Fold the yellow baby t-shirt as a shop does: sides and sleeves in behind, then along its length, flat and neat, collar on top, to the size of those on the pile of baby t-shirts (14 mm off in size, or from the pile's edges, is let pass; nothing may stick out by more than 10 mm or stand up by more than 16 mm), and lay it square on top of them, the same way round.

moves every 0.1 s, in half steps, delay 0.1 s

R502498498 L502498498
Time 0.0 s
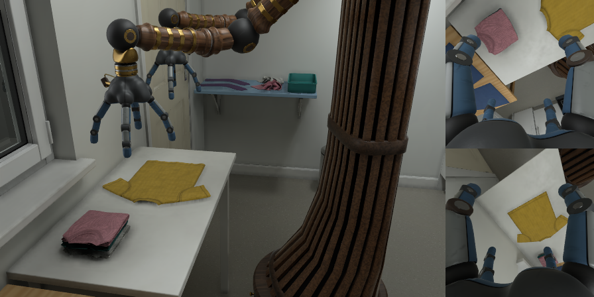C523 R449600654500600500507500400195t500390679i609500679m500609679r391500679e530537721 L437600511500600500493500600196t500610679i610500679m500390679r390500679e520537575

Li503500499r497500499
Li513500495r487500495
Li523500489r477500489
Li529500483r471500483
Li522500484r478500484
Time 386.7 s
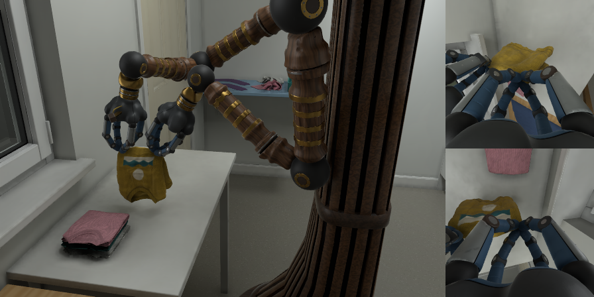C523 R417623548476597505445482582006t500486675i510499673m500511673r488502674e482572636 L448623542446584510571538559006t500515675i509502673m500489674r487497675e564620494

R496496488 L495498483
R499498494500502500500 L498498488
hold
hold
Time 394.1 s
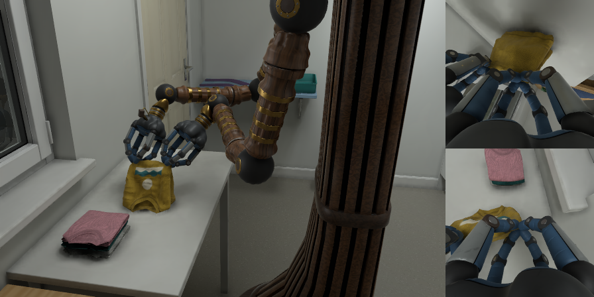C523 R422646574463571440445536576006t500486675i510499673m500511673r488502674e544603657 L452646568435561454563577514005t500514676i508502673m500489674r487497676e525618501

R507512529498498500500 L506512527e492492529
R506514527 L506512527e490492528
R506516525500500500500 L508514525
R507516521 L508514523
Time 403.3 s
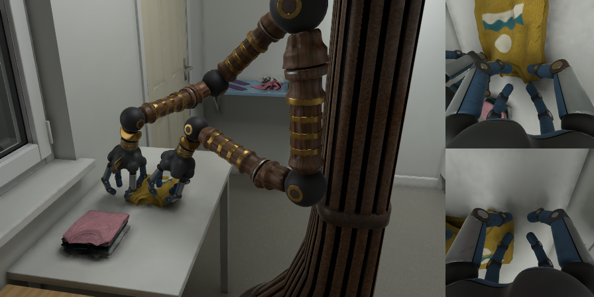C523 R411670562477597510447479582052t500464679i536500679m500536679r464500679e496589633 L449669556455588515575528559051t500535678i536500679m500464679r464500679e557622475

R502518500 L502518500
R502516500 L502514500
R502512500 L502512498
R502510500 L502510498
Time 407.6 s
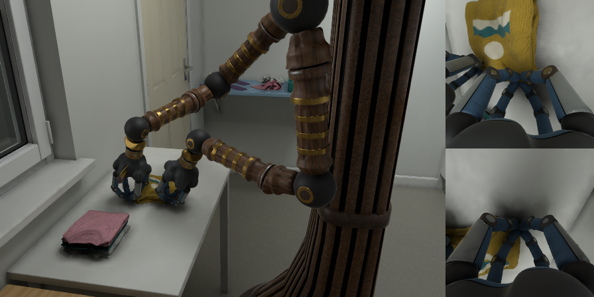C523 R416677564478596515446475581010t500484674i512500673m500513673r488500673e498591632 L453676558457587526576518563009t500515674i512500673m501486674r487499674e562621473

Rt500496502i506500503m500506503r495500503 Li498500499
Rt500497502i504500502m500504502r496500502 Lm499505498r505501498
Rt500499502i500500501m500500501r499499501 Lt500498499i497500499
Rt500501501i497500499m500497499r502499499
Rt500501500i496500498m500495498r504500498 Lt500497499
Rt500503499i494500497m500493497r506500497 Lm499505497
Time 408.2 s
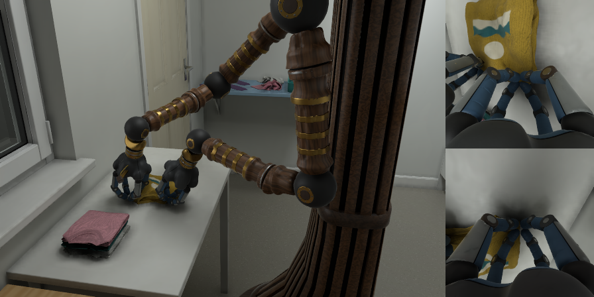C523 R416677564478596515446475581012t500484675i515500675m500516675r486500674e497591632 L453676558457587526576518563008t500514675i511500673m501487674r487499674e562621473

R500498502i494500497m500494497r506500497 L502500502r505501497
R502492502t500503499e492492503 L502494502i497500499m499506497r506501497
R503486504t500501500i498501500m500498499r504499499 L503488504
R503480504t500498501i503501502m500502501r500499501 L503482506
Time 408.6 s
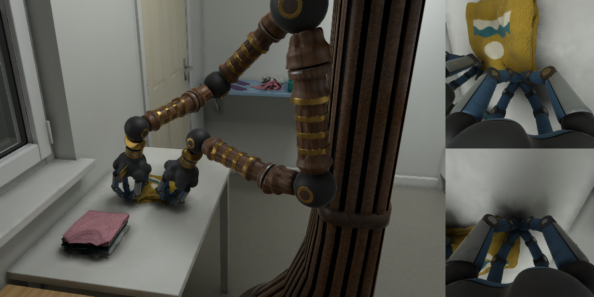C523 R416677564478596515446475581007t500485675i511499673m500512674r488501674e497591632 L453676558458587526576518563008t500514675i511500673m501487674r487499674e562621473

R503474504t500498501i504501502m500503502r498499501 L503474506
R503472504i503501502r499500501 L503470506t500496499
R503472506i501500501 L503472504
R503472506 L503472504t500496498i497499499m499506497
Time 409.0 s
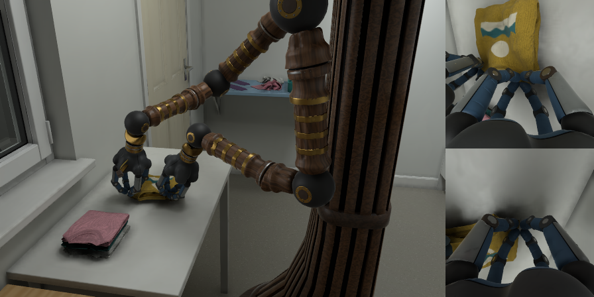C523 R416672565478596515446475581012t500483676i514500675m500515675r487500675e497590634 L453671559458587526576518563007t500514675i510501673m501487674r487499674e561621473

R503472504t500501500i499500500m500499500r501500500 L503472506m499507497r507501497
R503476504t500502500i497500499m500498499r503500499e491488507 L501476506t500496498
R502486502t500500502i502500503m500502503r499500503e491490505 L500486502i496500498
R502494500t500500503i502500504m500502504e496496499 L502494500m499507496r508501496
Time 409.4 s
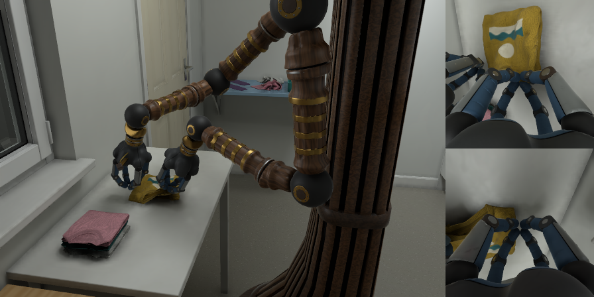C523 R416666566478596515446475581010t500484676i513500675m500514675r487500675e497588637 L453665561457587526576519563007t500514676i510500673m501487675r487499675e560621474

Rt500501502i501500503m500501503r500500503 Lt500495497
Rt500504501i496500501m500496501r503500501
Rt500505500i495500500m500495500r505500500 Li496499498
Rt500506500i494500500m500494500r506500500
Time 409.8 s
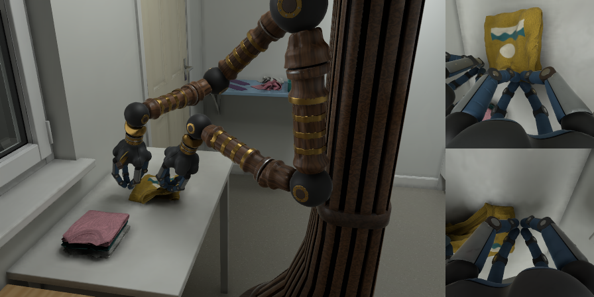C523 R416666567478596515446475581010t500486679i515500679m500516679r487500679e497588637 L453665561457587526576518563007t500514676i510501673m501487675r487499675e560621474

Rt500500499i501500499m500500499r499500499
R499496496496500501500t500492499i507500499m500506499r492500499
R497492490490498502500t500497499i501500499m500500499r498500499 L500502498
R497494490490498502500t500497500i503500500m500502500r496500500
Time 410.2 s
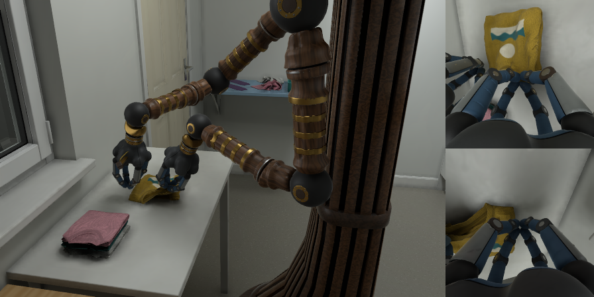C523 R416666566478597514446476581009t500486679i514500679m500514679r487500679e497588637 L453665561458587526576518563007t500514676i510501673m501487675r487499675e560621474

R499496492t500499500i502500500m500502500r498500500 L502502500
R498498490t500493500i508500500m500508500r492500500 L502502500
R498498490t500497500i502500500m500503500r498500500 L502502498
R497496492t500495500i506500500m500506500r494500500 L502502498
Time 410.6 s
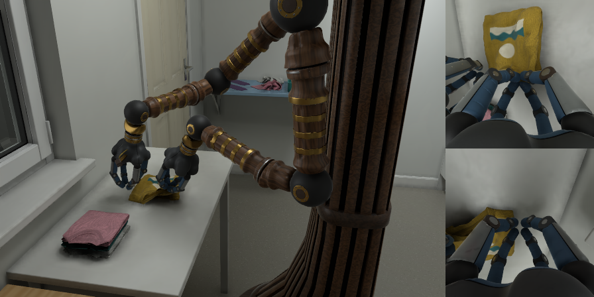C523 R415665564478597509446480582017t500481679i518500679m500518679r482500679e497588637 L453666561458587526576518563007t500514676i510501673m501487675r487499675e560621474

R499496494t500499500i502500500m500502500r498500500 L502502498
R499498494t500494500i508500500m500507500r493500500
R499500494t500489500i512500500m500511500r488500500 L502502500
Rt500487500i514500500m500514500r486500500 L502502500
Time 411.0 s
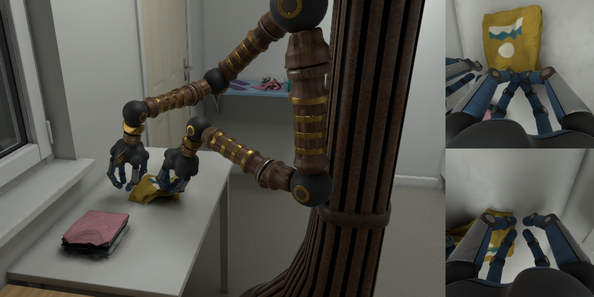C523 R414665563478597509446479582027t500476679i523500679m500523679r477500679e497588636 L453666560458587526576518563007t500514676i510501673m501487675r487499675e560621474

R504502497 L502502498
R504506499 L502502498
R502510500 L502502498
R502512500 L502502498
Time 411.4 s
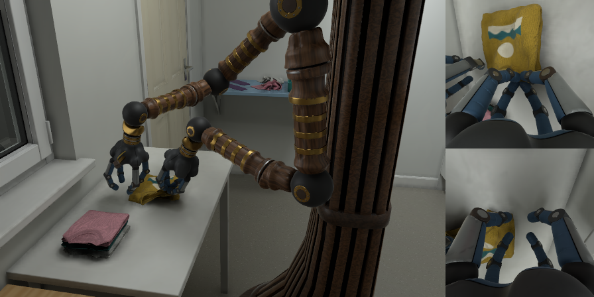C523 R414665562477597509446479582053t500464679i536500679m500536679r464500679e497589635 L453667560458587526576518563007t500514676i510501673m501487675r487499675e561621474

R502514500
R502516500e497500496 L502502500
R504518497e497500496
R502516498
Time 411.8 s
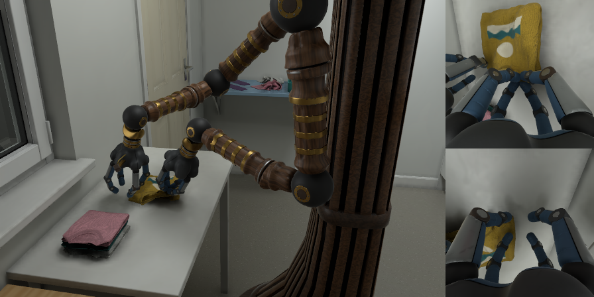C523 R414669562478597510446479582054t500463679i537500679m500537679r463500679e497589635 L453668560458587526576518563007t500514676i510501673m501487675r487499675e561621474

R502516500
R502516502
R502514500
R502512500
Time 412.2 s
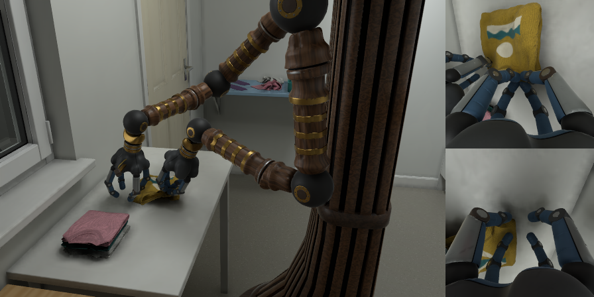C523 R414673562478597510446479582054t500463679i537500679m500537679r463500679e497590634 L453668560458587526576518563007t500514676i510501673m501487675r487499675e561621474

R502508500
R502506500
R500504500
hold
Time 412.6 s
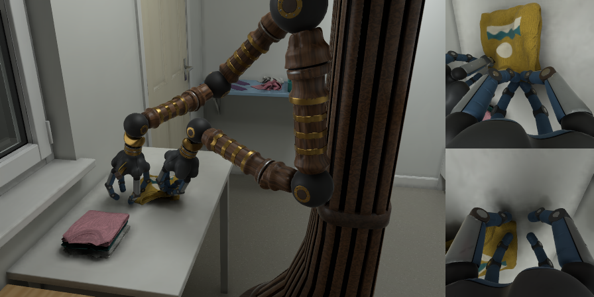C523 R414675562477597509446479582054t500463679i537500679m500537679r463500679e498591633 L453668560458587526576518563007t500514676i510501673m501487675r487499675e561621474

hold
R502500500r500499500
hold
Rr500499501
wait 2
Rt500499500
hold
Rr499499500
Lt500494497i495499497m499509495r509501495
R502500500496500503500t500499501 Lt500491495i491499495m499512493r513501493
R502500500494500503500t500500501i499500500m500499500r501499500 Lm499513492
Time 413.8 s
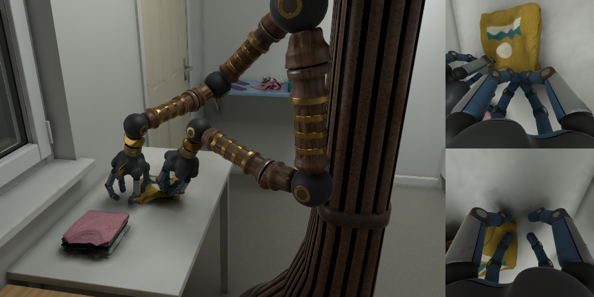C523 R414675562477597509446480582054t500463679i537500679m500537679r464500679e498591633 L453668560458587526576518563007t500514676i509500673m501488675r487500675e561621474

R504500501494500501500t500501499i497500499m500497499r503500499
R507502503t500506497i491500497m500491497r509500497 Lt500491495i492499495
Rt500510496i486500495m500486495r514500495 Lr513500492
R506500501t500498501i502500501m500502501r498500501
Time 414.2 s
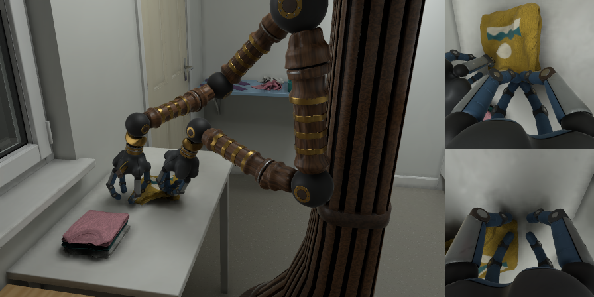C523 R415676563477597506446482582045t500467677i531500677m500531677r470500677e500592634 L453668560458587526576518563006t500513676i508501673m501488675r488499675e561621474

R507500503t500499503i501500503m500501503r499500503 Lr514501492
R507500503t500500502i502500503m500501503
R507500503i497500501r501500502e497496505
R507502503t500505500i495500500m500495500r503500501
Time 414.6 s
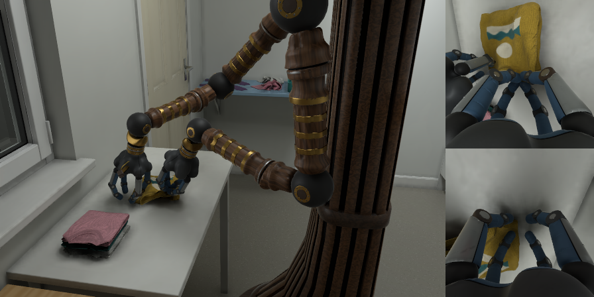C523 R416676563477597506446482582041t500469679i530500679m500530679r473500678e501593635 L453668560457587526576518563006t500513676i508501673m501488675r488499675e561621474

R507502503502500500500i495500500m500495500r503500501
R507502503t500504500i495500500m500495500r503500501
R507502503t500504500i495500500m500495500r502500501
R507502503t500504500i495500500m500495500r503500501
